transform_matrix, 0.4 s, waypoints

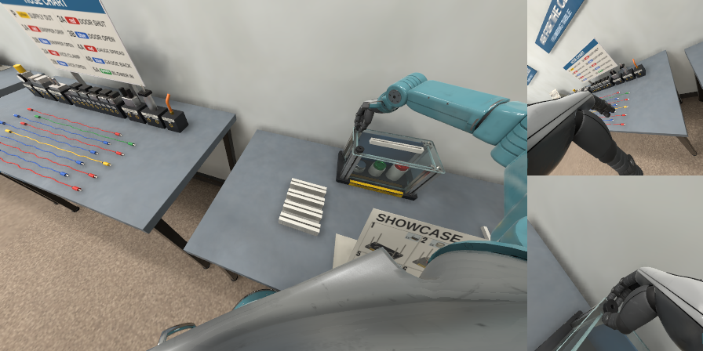R 543 -582 961, -1 1 -100, 90 -44 -1, 20, tips 15 30 124, 24 65 125, 6 65 125. L 423 377 1213, 0 0 -100, -100 0 0, 96, tips 15 12 123, 21 -106 124, 4 -106 125. Base. Head -20 52. Camera 127 -26 1390, 58 -21 -79, -34 -94 0
right matrix: 0.443 0.897 -0.005 0.543 0.897 -0.443 0.005 -0.582 0.003 -0.007 -1.000 0.961; gripper: 0.020; thumb: 0.015 0.030 0.124; index: 0.024 0.065 0.125; middle: 0.006 0.065 0.125
left matrix: 0.000 -1.000 -0.002 0.423 -1.000 0.000 -0.002 0.377 0.002 0.002 -1.000 1.213; gripper: 0.096; thumb: 0.015 0.012 0.123; index: 0.021 -0.106 0.124; middle: 0.004 -0.106 0.125
base: 0.000 0.000 0.000
head: -0.347 0.906

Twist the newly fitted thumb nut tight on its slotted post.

right matrix: 0.949 0.314 0.000 0.544 0.314 -0.949 0.007 -0.582 0.002 -0.006 -1.000 0.962; gripper: 0.005; thumb: 0.017 0.045 0.119; index: 0.022 0.057 0.123; middle: 0.006 0.056 0.122
